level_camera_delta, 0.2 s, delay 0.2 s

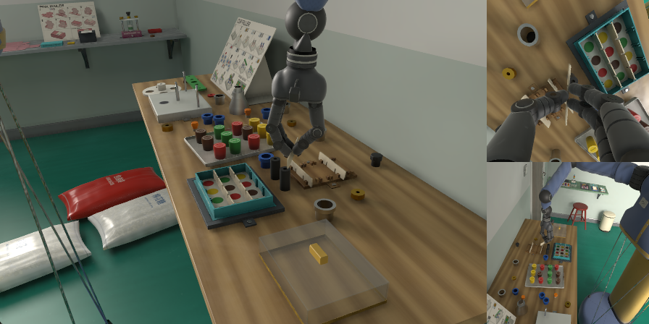R 94 357 778, -7 100 3, -95 -8 30, 0, tips 0 -10 176, 15 10 178, -15 10 178. Camera 460, -2 45 89, 100 4 0

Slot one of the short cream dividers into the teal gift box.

R452500474500537501500t500508497i500493497m500493497
